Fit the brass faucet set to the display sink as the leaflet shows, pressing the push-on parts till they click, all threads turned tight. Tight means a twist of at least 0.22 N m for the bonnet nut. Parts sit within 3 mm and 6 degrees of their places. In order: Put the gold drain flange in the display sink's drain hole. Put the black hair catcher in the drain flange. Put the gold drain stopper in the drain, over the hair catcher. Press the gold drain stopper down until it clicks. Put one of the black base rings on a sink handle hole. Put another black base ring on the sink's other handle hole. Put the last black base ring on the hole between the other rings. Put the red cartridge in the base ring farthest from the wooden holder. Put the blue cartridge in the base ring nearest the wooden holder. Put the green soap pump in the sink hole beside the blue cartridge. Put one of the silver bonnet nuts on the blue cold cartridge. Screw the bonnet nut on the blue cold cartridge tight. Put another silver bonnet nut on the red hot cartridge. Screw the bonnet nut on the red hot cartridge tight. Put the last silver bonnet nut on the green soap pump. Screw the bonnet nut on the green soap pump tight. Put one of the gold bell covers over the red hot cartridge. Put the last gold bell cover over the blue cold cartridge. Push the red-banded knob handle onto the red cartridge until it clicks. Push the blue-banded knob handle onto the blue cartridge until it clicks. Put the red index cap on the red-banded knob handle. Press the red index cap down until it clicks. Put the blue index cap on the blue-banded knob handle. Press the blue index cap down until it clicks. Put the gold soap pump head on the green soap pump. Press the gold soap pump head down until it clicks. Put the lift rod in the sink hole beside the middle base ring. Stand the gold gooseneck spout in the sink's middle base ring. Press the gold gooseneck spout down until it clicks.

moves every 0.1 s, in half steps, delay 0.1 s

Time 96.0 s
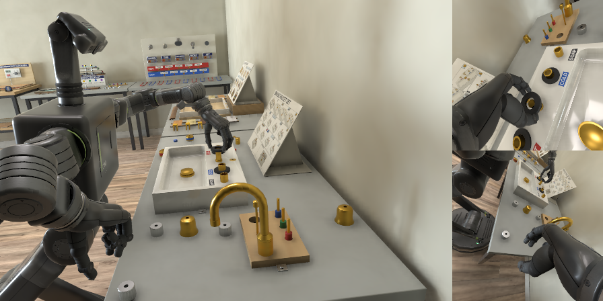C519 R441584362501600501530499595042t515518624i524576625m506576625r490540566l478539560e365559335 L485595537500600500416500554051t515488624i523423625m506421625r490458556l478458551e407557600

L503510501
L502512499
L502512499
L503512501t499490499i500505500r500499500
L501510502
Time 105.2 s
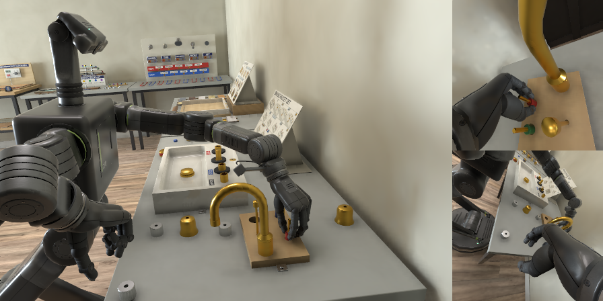C519 R441584362501600501530499595042t515518624i524576625m506576625r490540566l478539560e365559335 L532618427500600499443501582013t515470625i524442626m506442626r490460566l478461560e471567510

Lt503472490i498509495m499508495r500500497
Lt503472489i498513495m499511494l501500497
Lr500500497l501500497
Lt503475490i497514495r500500497
L500496500l500500498
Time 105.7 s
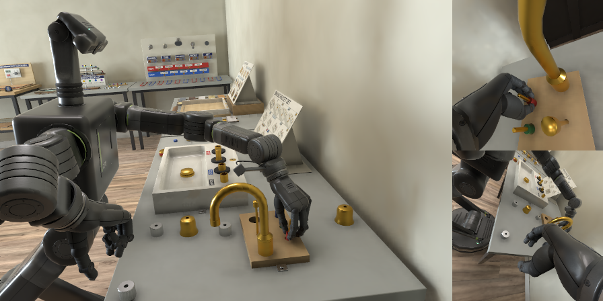C519 R441584362501600501530499595042t515518624i524576625m506576625r490540566l478539560e365559335 L532618427500600499443501582008t515464624i525441626m506441625r491460562l479461556e471567510

L500484500r500500497l500500498e502484499
L501468502
L501460502r499500497l500499498
L499456503
L498444508
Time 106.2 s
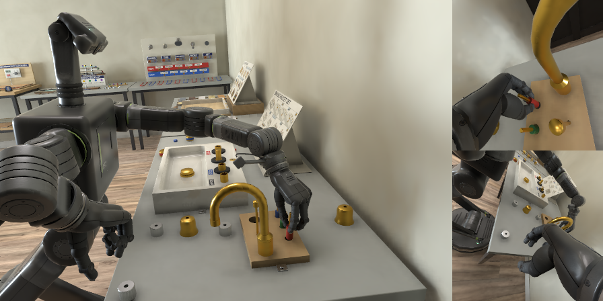C519 R441584362500600501530499595042t515518624i524576625m506576625r490540566l478539560e365559335 L532612427500600499443501582008t515464624i525441626m506441625r490460559l479460553e472563510

L497426515499500498500r500499498l500499499
L489412531
L482408551e503442555
L474418573t504475490r500498499l500499499e499444578
L469438590e491462596
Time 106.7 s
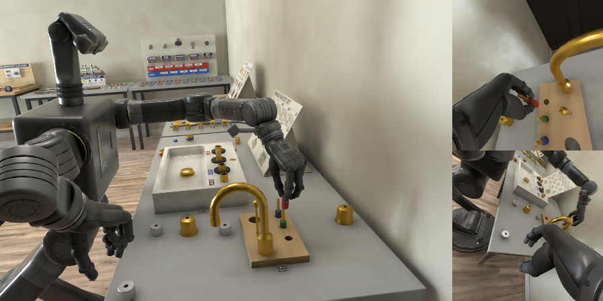C519 R442584362500600501530499595042t515518624i524576625m506576625r490540566l478539560e365559335 L529592434501600499443502582008t515464624i525441626m506441625r490459557l478459552e473553519

L464462602e483482607
L463478607e477494608
L462490610498500501500e470502608
L460498611e463508604
L460500611e455508602
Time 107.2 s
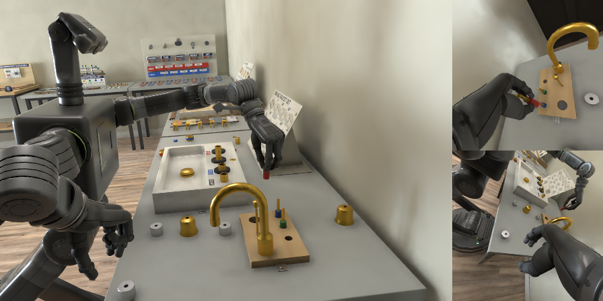C519 R441584362501600501530499595042t515518624i524576625m506576625r490540566l478539560e365559335 L520584461502600498443503582008t515464624i525441626m506441625r490457556l478458551e468548546

L462502610e450506593
L463500611
L461500612t504476490i496515494
L462500610500500500500
L462498610
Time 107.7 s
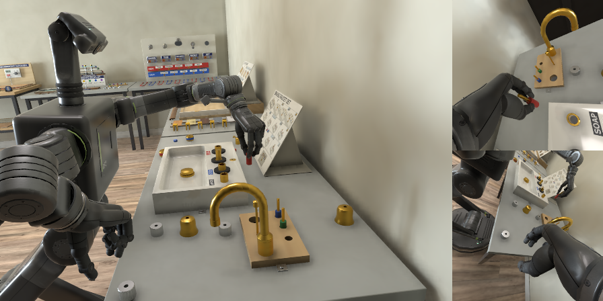C519 R441584362501600501530499595042t515518624i524576625m506576625r490540566l478539560e365559335 L510584489502600498443503582008t515464624i524441626m506441625r490457556l478458551e454550572

L462498610
L462500610498500501500e420506562
L462500610e413504559
L463500611e411506553
L462498610e414504542
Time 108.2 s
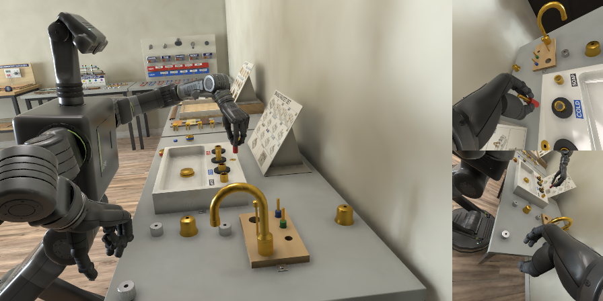C519 R441584362501600501530499595042t515518624i524576625m506576625r490540566l478539560e365559335 L500584518503600497442504582008t515464624i524441626m506441625r490457556l478458551e433553590

L462498610
L464498609
L465504610
L465506608500500500500
L468512600
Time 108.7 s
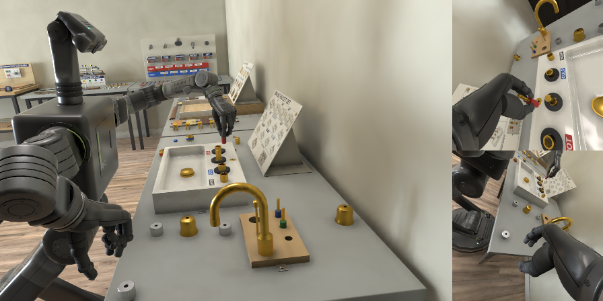C519 R441584363501600501530499595042t515518624i524576625m506576625r490540566l478539560e365559335 L490584546503600497442504582008t515464624i524441626m506441625r490457556l478458551e411554599

L473514581498500501500
L481518558
L490518533
L497516515
L501512506
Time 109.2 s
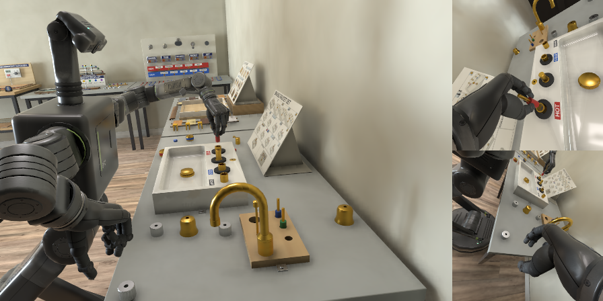C519 R441583363501600501530499595042t515518624i524576625m506576625r490540566l478539560e365559335 L484588562503600496442505582008t515464624i524441626m506441625r490457556l478458551e398554602

L502508504
L501504502
hold
hold
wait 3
L505500497
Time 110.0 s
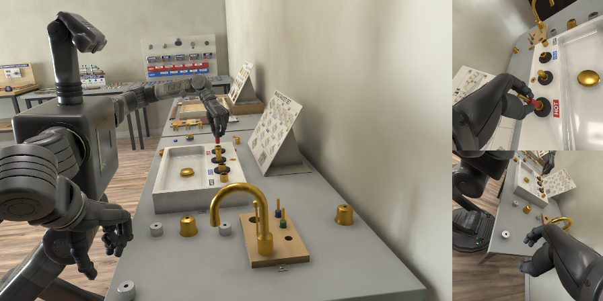C519 R441583363501600501530499595042t515518624i524576625m506576625r490540566l478539560e365559335 L484590563502600496442505582008t515464624i524441626m506441625r490457556l478458551e397555602

hold
hold
L503500501
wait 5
L503502501
L503506501501500502500
L501510502502500504500
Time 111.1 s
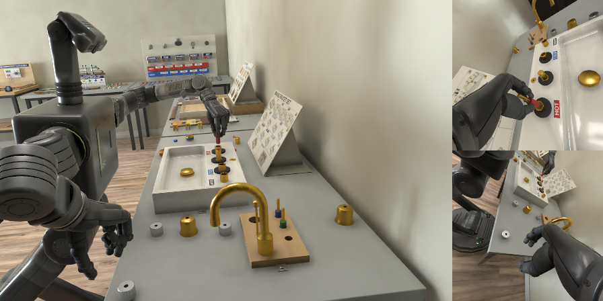C519 R441583363501600501530499595042t515518624i524576625m506576625r490540566l478539560e365559335 L484590563502600496442505582008t515464624i524441626m506441625r490457556l478458551e398555602

L500510500502500504500
L500508500502500504500
L503506501
L503506501
L503506501
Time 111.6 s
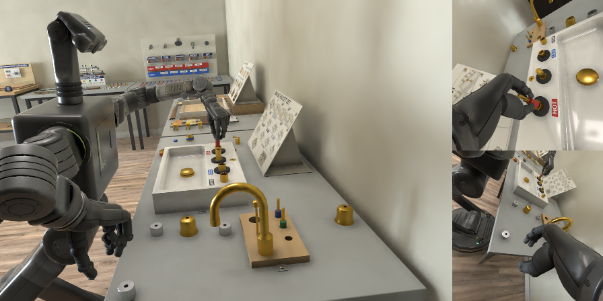C519 R441583363501600501530499595042t515518624i524576625m506576625r490540566l478539560e365559335 L484592563500600497442502582008t515464624i524441626m506441625r490457556l478458551e399555601

L503506501t503476491i497516493m500510496
L503506501
hold
L503500501
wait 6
L500508500t505468485i496520491m499514493
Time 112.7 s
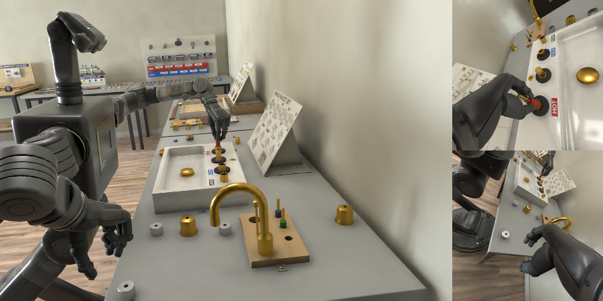C519 R441584363501600501530499595042t515518624i524576625m506576625r490540566l478539560e365559335 L484594563500600497442502582008t515465624i524441625m506441625r490457556l478458551e399555601

L500514500498500501500t505466483m499515492
L500520500i497521490
L501526502t506466483
L501526502
L500528500t505469484i493517492m500517491
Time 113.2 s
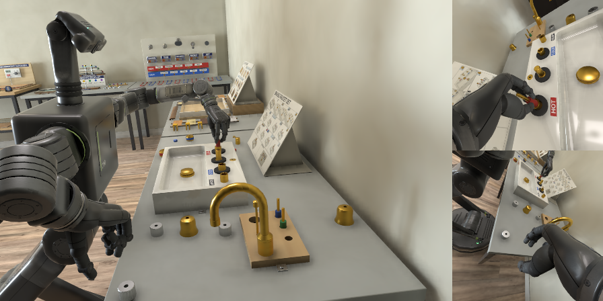C519 R441584362501600501530499595042t515518624i524576625m506576625r490540566l478539560e365559335 L484596563500600497442503582003t514462623i528447623m505440625r490457556l478458551e398555601

L501532497t506471486i492513494m500520490
L501536497t505469484i493508496m500518491
L501540497
L507538501i497510495
L509532500
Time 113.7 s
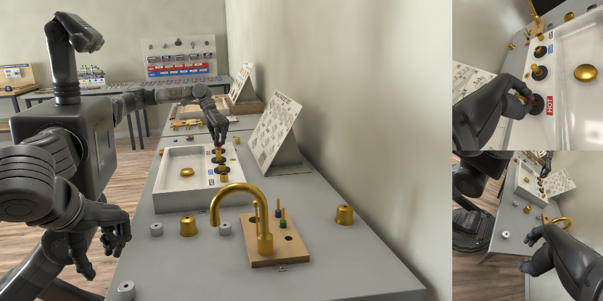C519 R441584362501600501530499595042t515518624i524576625m506576625r490540566l478539560e365559335 L483599563500600496442503582004t510461623i523448623m506436626r490457556l478458551e398556602

hold
hold
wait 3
L504514500499500503500t505483494i498505498m499511496
L501504502498500501500t500499500i500499500m500501500
L502502499t500501500m500499500
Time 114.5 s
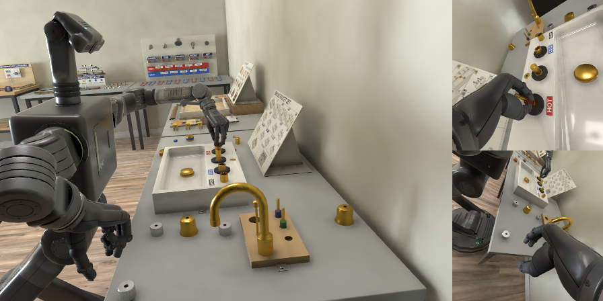C519 R441584362501600501530499595042t515518624i524576625m506576625r490540566l478539560e366559335 L483599563500600496442504581004t510462623i523449623m506436625r490457556l478458551e398556602

L502502499t500502500i500498500m501499500
Lt501501500i500497501m501498500
Lt501502500i500496501m500497500
Lt503507500i501489502m500495500r500500503l500501503
Lt504507501i501485503m500495500r500501504
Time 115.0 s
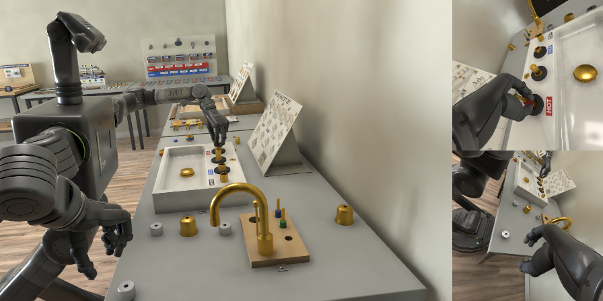C519 R441583362501600501530499595042t515518624i524576625m506576625r490540566l478539560e365559335 L483599563500600496442504582010t510466623i523448622m506433625r490457556l478458551e397556602

Li501484503m500498500r500502507l501502506
L502496499t503502501i500493501m500502500l500501503
L500478500i499500500m500504500r500500503l500500503
L501456502m500504500r500500502l500500502
L503442501i500502500r500500502
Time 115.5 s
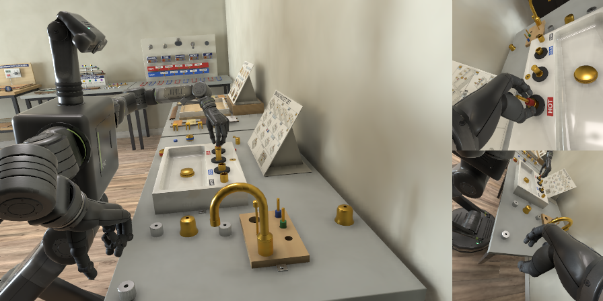C519 R441583363501600501530499595042t515518624i524576625m506576625r490540566l478539560e365559335 L483597563501600495442504582024t515472624i524433625m506432625r490459563l478460557e396556602

L504436498
L508430489500498500500r500500502l501500501
L514428476500494500500t500501500
L526442447501490502500
L537460418501488502500r500501500l500501501
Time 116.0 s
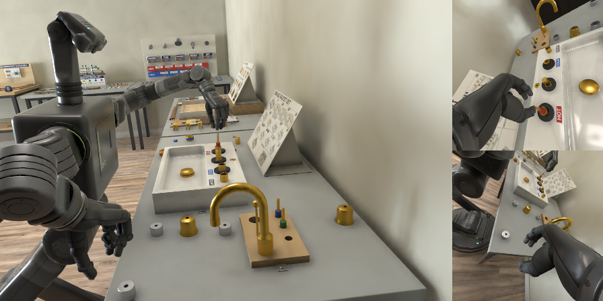C519 R441583363501600501530499595042t515518624i524576625m506576625r490540566l478539560e365559335 L484579559501600495440504580023t515472624i524434625m506434625r490459566l479460559e400554601

L544482401503488501500e570492487
L546496397502488499500e570490482
L545506398500486500500
L544510401500486500500
L544516401500488500500
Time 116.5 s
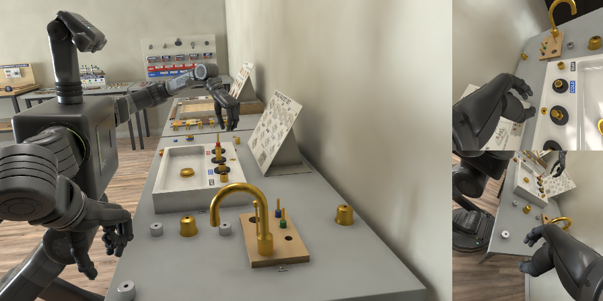C519 R441583362501600501530499595042t515518624i524576625m506576625r490540566l478539560e365559335 L495576534501600497431503572024t515473624i524434625m506434625r490460566l478461560e418552597

L546514400499488498500
L545514398500486500500e583492452
L545514398500486500500e582488446
L545514398500486500500
L546514400500488500500
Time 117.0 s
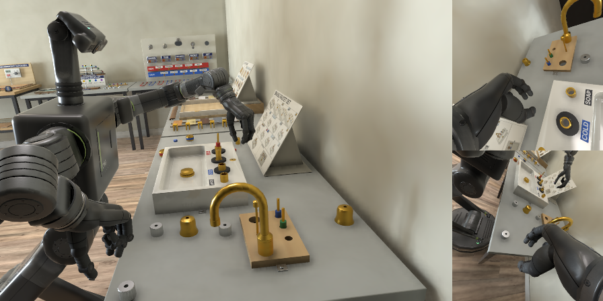C519 R441584362501600501530499595042t515518624i524576625m506576625r490540566l478539560e365559335 L507580507500600498423502564024t515473624i524434625m506434625r490460566l478461560e440551586

L544514401502488499500
L544512401501486497500
L543514399499486498500e565492414
L544516401500488500500e559492408
L543520404500488500500e553496405
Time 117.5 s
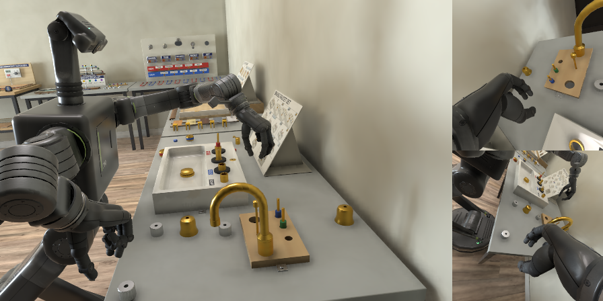C519 R441584362501600501530499595042t515518624i524576625m506576625r490540566l478539560e365559335 L518584480500600498416501554024t515473624i524434625m506434625r490460566l479461560e459550565

L541526405500486500500
L537538414500488500500
L533546423499488498500
L524546448499490498500
L513540470
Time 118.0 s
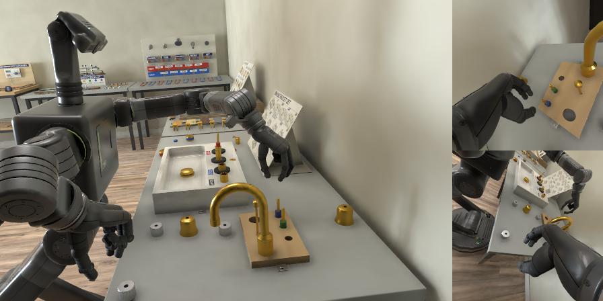C519 R441584362500600501530499595042t515518624i524576625m506576625r490540566l478539560e365559335 L528593457500600499411501545024t515473624i524434625m506434625r490460566l479461560e470552541

L506530490500496500500
L502520499
L501512502
L500508500500498500500
hold
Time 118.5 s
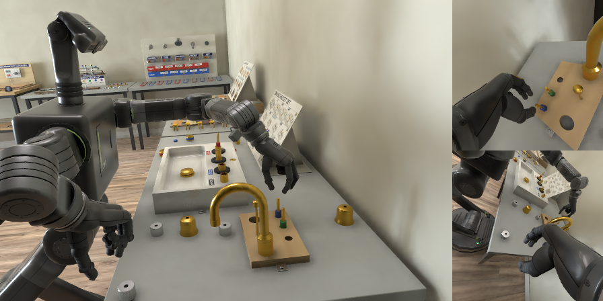C519 R441584362501600501530499595042t515518624i524576625m506576625r490540566l478539560e365559335 L529599454500600499410500543024t515473624i524434625m506434625r490460566l479461560e471556536

L499500503
hold
hold
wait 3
L497498504
hold
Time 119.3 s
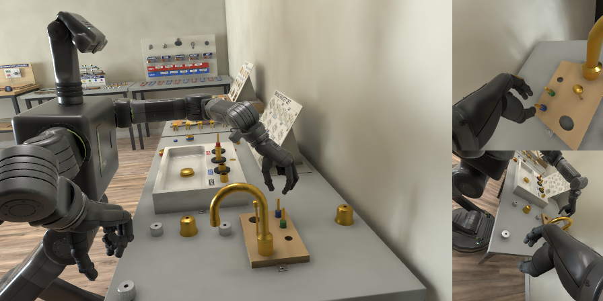C519 R441584362501600501530499595042t515518624i524576625m506576625r490540566l478539560e365559335 L529600454500600499409500542024t515473624i524434625m506434625r490460566l479461560e471556536

hold
hold
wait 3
L501518502e500502500
L501538502
L501552502
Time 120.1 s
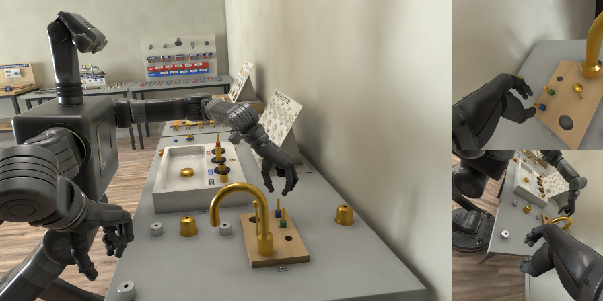C519 R441584362500600501530499595042t515518624i524576625m506576625r490540566l478539560e365559335 L529602454500600499409500542024t515473624i524434625m506434625r490460566l479461560e471556536

L501552502499500498500
L499552503
L499546503
L498536501
L498522501
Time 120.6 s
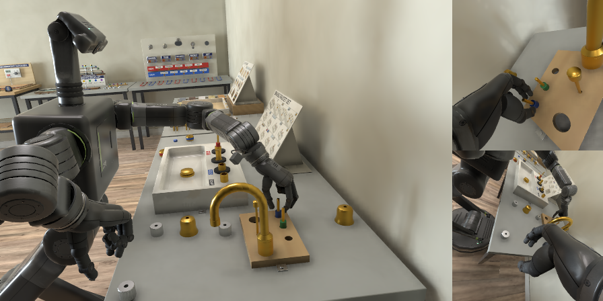C519 R441584362501600501530499595042t515518624i524576625m506576625r490540566l478539560e365559335 L529615454501600499409501542024t515473624i524434625m506434625r490460566l479461560e471563536

L499510503
hold
hold
Lt500497500i500503500m500503500
Lt500495500i500505500m500505500
Lt500495500i500505500m500505500
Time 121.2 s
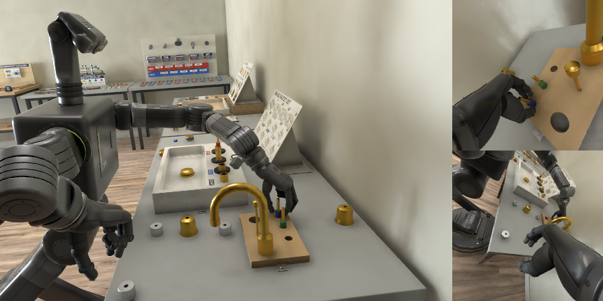C519 R441584362501600501530499595042t515518624i524576625m506576625r490540566l478539560e365559335 L529618454501600499409501542021t515472624i524435625m506435625r490460566l479461560e471565536

Lt500495500i500505500m500505500
Lt500495500i500505500m500505500
Lt501500500i500506500m500506500
Lt500498499i499501499m500502499
Lt501488496i499504498m500505497r500499499l500499499
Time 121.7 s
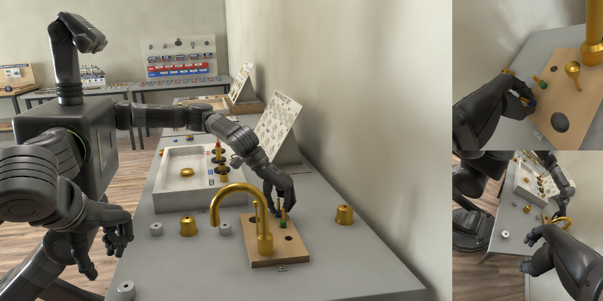C519 R441584362501600501530499595042t515518624i524576625m506576625r490540566l478539560e365559335 L529617454501600499409501542012t515469625i524442626m506442626r490460566l479461560e471565536

Lt502477492i498507497m499507496r500500497l501500497
Lt503472489i498512496m499511494
Lt502475490r500500497l501499497
Li497513495m500512494r500500497l501499497
L500496500t501484494i498510496m500509496r500500497
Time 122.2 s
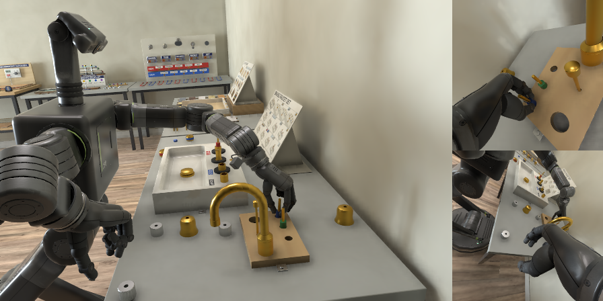C519 R441584362501600501530499595042t515518624i524576625m506576625r490540566l478539560e365559335 L529618454501600499409501542008t516465624i524442626m506442625r490460562l479460556e471565536

L500486500r500500497l500500498
L501472502r500500497l500500498
L499462503t501483494i498508497m500508496l500500498
L497458504e503472501
L494452510500504500500r499499498l500499498
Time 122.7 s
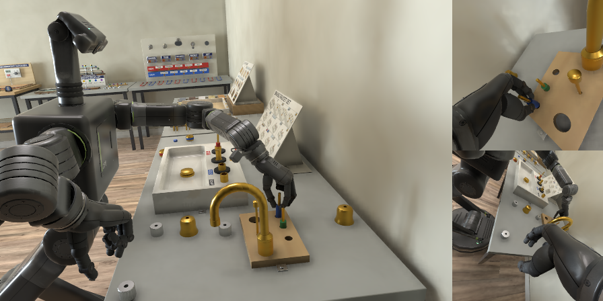C519 R441584362500600501530499595042t515518624i524576625m506576625r490540566l478539560e365559335 L529612454501600499409501542009t515466624i525442625m506442625r491460558l479460553e471563536

L486442521500506500500
L471438543500508500500
L457438562499510498500i498509497r500498499l500499499
L446448580499510498500t501482494m500509496
L441458584499510498500t501480493i497511496m500510495e458478594
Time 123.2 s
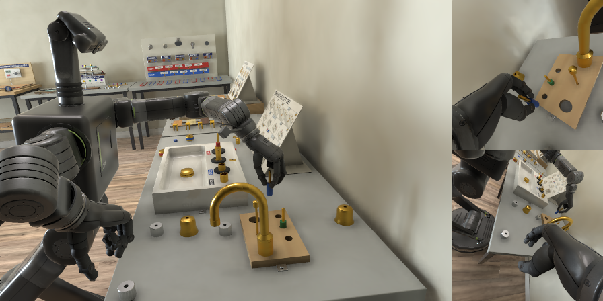C519 R442584362500600501530499595042t515518624i524576625m506576625r490540566l478539560e365559335 L522597464502600499412503548009t515465624i524442625m506441625r490458556l478459551e468556547

L439468585500510500500t501477491i497512495m499512494
L439472588500510500500t502476490i497513495r500499500
L437478589498510501500
L439480588498512501500
L438480591500512500500
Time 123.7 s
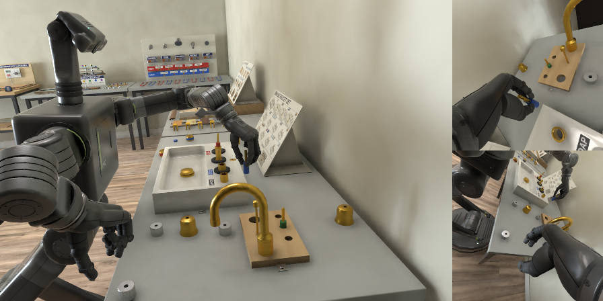C519 R441584362501600501530499595042t515518624i524576625m506576625r490540566l478539560e365559335 L506590486503600497417504555008t515465624i524442625m505441625r490457556l478458551e455553571

L439482588500510500500e416492575
L441488584500510500500
L448494576498510501500
L460502560
L473508542501504502500t501480493i497511496m500511495
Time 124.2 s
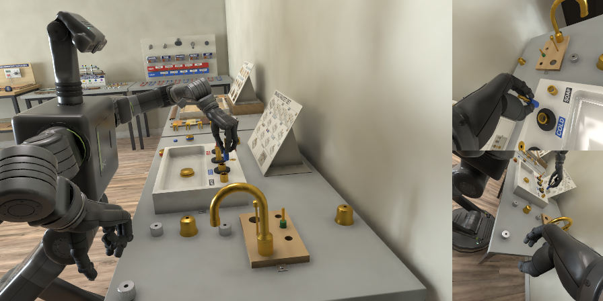C519 R441584362501600501530499595042t515518624i524576625m506576625r490540566l478539560e365559335 L491587507504600496422506562008t515465624i524442625m505441625r490457556l478458551e433552590

L486512524501504502500t501484495i498509497m500509496
L495512512
L498510505
L502506504
hold
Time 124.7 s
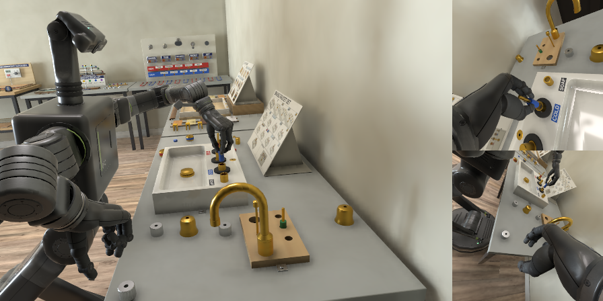C519 R441584362501600501530499595042t515518624i524576625m506576625r490540566l478539560e365559335 L488589512504600497423505564009t515466624i524442625m505441625r490457556l478458551e426554594

hold
hold
hold
hold
L503500501
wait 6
L501502502
L500506500501500502500
L500510500502500504500
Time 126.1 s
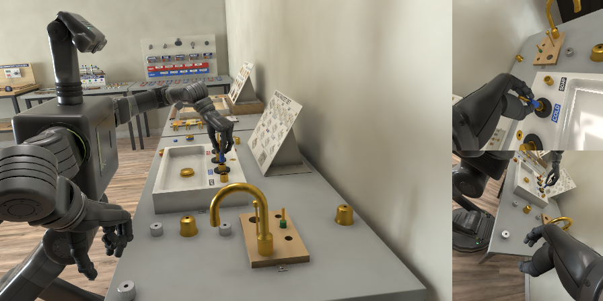C519 R441584362501600501530499595042t515518624i524576625m506576625r490540566l478539560e365559335 L488590512503600497423505564009t515466624i524442625m505441625r490457556l478458551e426554594

L502512499502500504500
L503510501t501483494i497510496m500508496
L501508502501500502500
L501506502
L501506502
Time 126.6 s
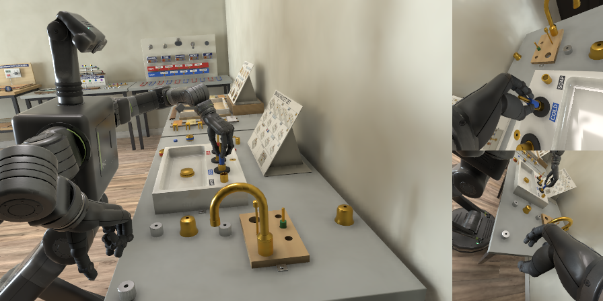C519 R441584362501600501530499595042t515518624i524576625m506576625r490540566l478539560e365559335 L488593512501600498423502564009t514466624i523442625m505441625r490457556l478458551e427555594

L501506502
L501506502
hold
L501500502t501481493i498511496m500509496
Lt501480493m500510496
hold
Lt501480492i498512495
